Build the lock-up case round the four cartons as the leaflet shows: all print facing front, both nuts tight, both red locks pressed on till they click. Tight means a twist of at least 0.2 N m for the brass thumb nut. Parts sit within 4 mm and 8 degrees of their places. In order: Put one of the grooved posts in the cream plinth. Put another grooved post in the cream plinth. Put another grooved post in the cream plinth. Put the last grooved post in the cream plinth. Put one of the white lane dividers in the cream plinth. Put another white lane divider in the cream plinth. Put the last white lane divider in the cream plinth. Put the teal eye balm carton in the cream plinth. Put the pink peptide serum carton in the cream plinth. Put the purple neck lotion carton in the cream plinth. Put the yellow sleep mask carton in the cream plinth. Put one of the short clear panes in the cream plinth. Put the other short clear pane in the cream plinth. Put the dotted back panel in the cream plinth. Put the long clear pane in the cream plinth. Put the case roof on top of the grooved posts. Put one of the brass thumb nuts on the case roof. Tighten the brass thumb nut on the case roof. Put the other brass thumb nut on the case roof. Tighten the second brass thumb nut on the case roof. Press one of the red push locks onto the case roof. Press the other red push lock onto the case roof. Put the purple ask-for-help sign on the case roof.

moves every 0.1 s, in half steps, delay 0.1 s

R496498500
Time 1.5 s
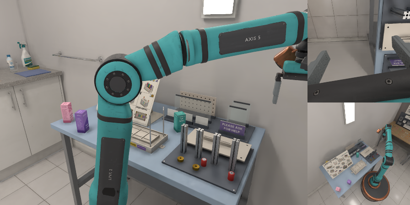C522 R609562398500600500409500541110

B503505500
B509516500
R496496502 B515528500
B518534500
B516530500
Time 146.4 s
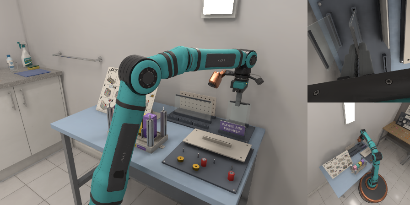C522 R604597494500600500446500416005

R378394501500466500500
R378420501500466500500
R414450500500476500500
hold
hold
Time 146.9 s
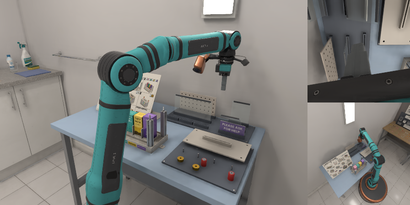C522 R583579494501600500464501407000

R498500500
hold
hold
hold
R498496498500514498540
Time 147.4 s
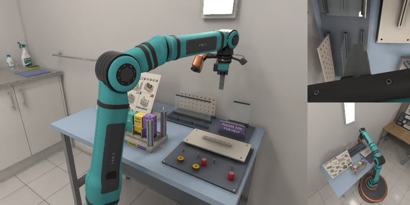C522 R583579494500600500465500406000

R500496498502532498540
R502498496504556498540
R504500494506574498540
R506504494506586498540
R506506494506592498540
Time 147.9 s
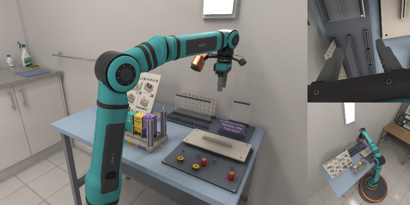C522 R583579494501600502442502419069

R508510495506592498522
R507512492508592499500
R507512492508592501500
R507512492510592501500
R506512494510592501500
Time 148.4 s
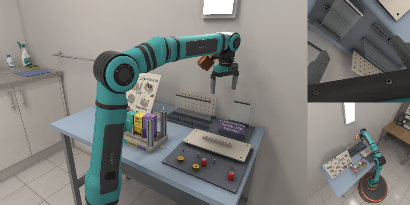C522 R585582493504600505402504480110

R506514494510592501500
R506514494510592503500
R508514495510592503500
R508514495510592505500
R506516494512592505500
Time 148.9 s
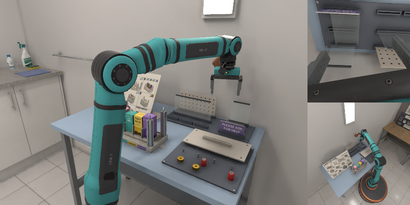C522 R587585492506599508408502540110

R506516494512592505500
R507518492512592505500
R506516494512592505500
R506518494514592507500
R506518494514592507500
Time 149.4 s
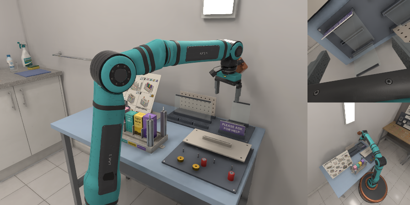C522 R589589491508599511453494588110

R506518494513592509500
R506518494513590509500
R507520492513590509500
R507520492515590509500
R509520493515592511500
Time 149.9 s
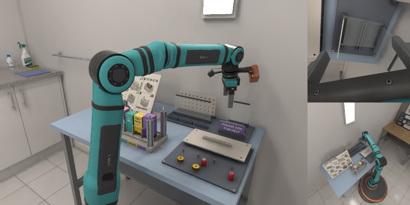C522 R591594490511598515518483597110

R508522495515590511500
R506524494515590513500
R506526494517590513500
R506524494517590513500
R506528494517590513500
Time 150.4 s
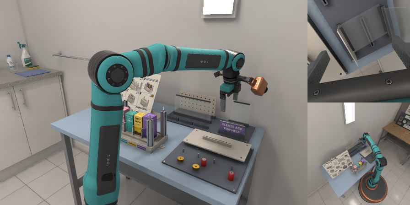C522 R593600488514597519579478557110

R506528494517590515500
R506532494519590515500
R509534493519590515500
R509538493519588515500
R508544495519586517500
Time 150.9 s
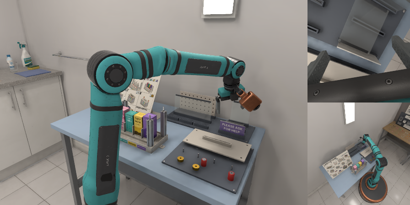C522 R596607487517596522599484493110

R506550494519578517500
R504552496515566515500
R502546496511546509500
R500536498506528504500
R498520498
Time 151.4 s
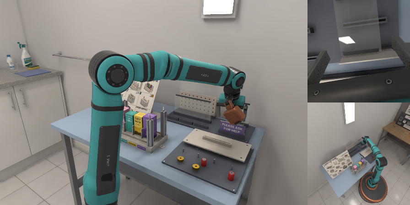C522 R597617487518595524585497447110

hold
hold
R496498498500500500500
hold
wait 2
R500512504502500502500
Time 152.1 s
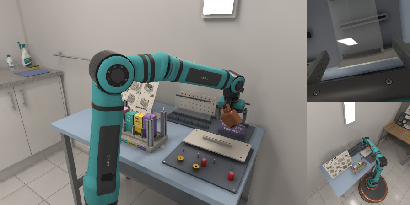C522 R597620486519595524582498443110

R503526508504500502500
R507542511
R507548513
R507546511502500500500
R505542510
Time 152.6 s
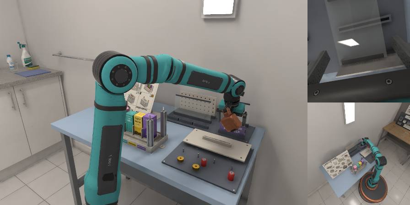C522 R598627488518595526582500443110

R503532508
R502522506
R500512504
hold
hold
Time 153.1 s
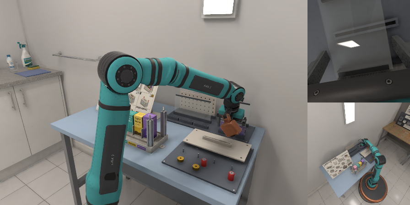C522 R600633490517595526582501443110

R498496500500500500460
R498496500500500500460
R498496500500500500460
R498496500500500500490
R498496500500500500490
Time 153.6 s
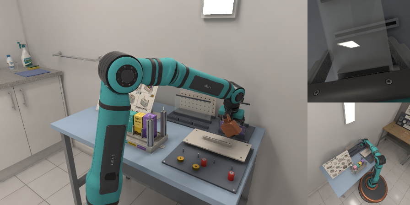C522 R600633490517595526582501443095

R498498500500500500490
hold
hold
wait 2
R498490500498502502500
R498482500494502504500
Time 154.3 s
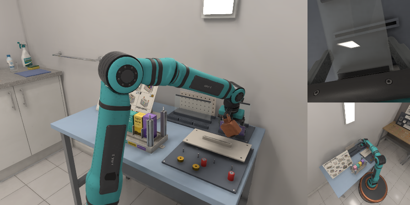C522 R599633490517595526582501443095

R498472500490500505500
R498464500489500507500
R498450500487500509500
R498438498487500509500
R496424494
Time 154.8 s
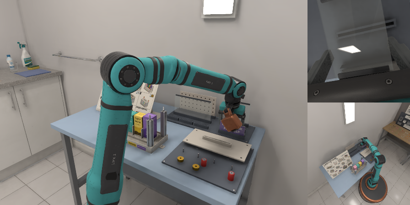C522 R599628490513597520582501442095

R493414489494500504500
R487414483
R483420479
R483434479
R485444481
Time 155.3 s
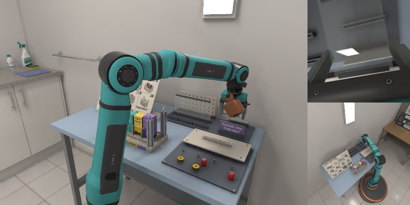C522 R598612488510598515582501442095

R489454487500498500500
R493456491502496498500
R496456498502488496500
R500450500505478492500
R504450504505462486500
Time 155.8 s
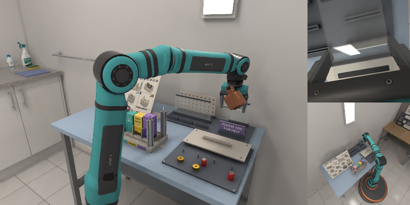C522 R596602485510598516583500444095

R506454506505452480500
R506466506506444476500
R506474506506442474500
R506480506506442472500
R506486506506442472500
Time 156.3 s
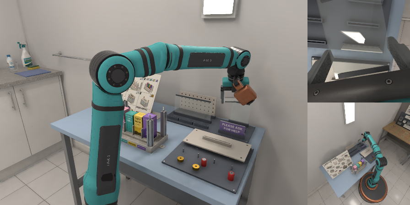C522 R598594487517596524597489479095

R506490506504442470500
R508492507502444468500
R508494507502444468500
R506496506502444466500
R506498506500446466500
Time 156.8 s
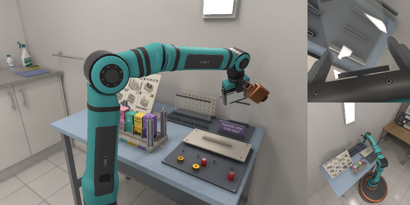C522 R600593489524591535593468519095

R506498506501446464500
R506500506499448462500
R506502506499448462500
R506502506497450460500
R506502506497450460500
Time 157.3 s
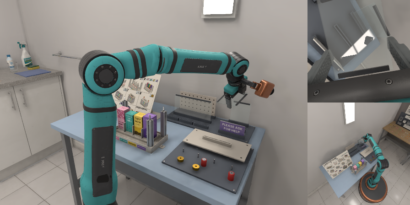C522 R602593490530584544570449550095

R506502506495450458500
R506504506495452458500
R506506506493452455500
R506506506493454455500
R506508506493454455500
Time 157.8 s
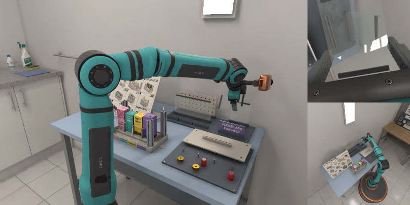C522 R603595492537576553530436571095

R506506504493456453500
R506508504491458453500
R506508504489458451500
R504508504490460449500
R504508506490460449500
